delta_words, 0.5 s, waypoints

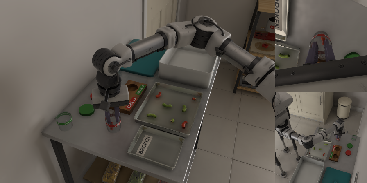R -88 569 574, 0 100 0, -99 0 -16, 17. Base. Camera 616, -1 62 79, 100 1 0

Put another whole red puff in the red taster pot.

R right 72 up 27 away 3 cw 10 B500500500
